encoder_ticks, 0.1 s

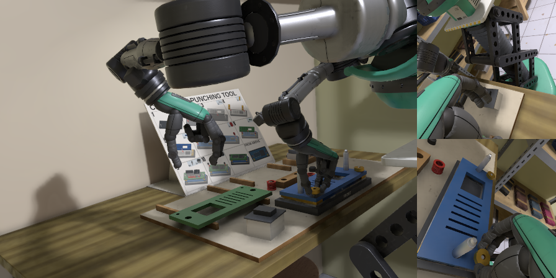R joints 82 -2 -108 96 91 -108 -154, 272 26 870, 2 1 -100, -25 -97 -1, 18, tips 15 30 124, 24 64 126, 7 63 125, -10 43 56, -22 42 51. L joints 68 79 -67 103 121 -100 -104, 341 330 1002, -1 0 -100, 64 77 -1, 53, tips 15 -13 124, 24 -81 125, 6 -81 125, -10 -40 66, -21 -39 60. Torso joints 306. Base. Camera -220 815 1178, 72 -67 -18, -69 -72 -9
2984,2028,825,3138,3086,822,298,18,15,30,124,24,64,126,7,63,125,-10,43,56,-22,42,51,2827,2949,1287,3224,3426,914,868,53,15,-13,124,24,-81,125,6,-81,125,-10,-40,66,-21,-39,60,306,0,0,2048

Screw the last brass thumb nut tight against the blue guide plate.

2983,2028,824,3137,3084,823,297,3,17,37,122,23,60,124,6,61,124,-10,44,56,-21,41,51,2826,2948,1287,3224,3426,914,867,53,15,-14,124,24,-81,125,6,-81,125,-10,-40,65,-21,-39,59,306,0,0,2048
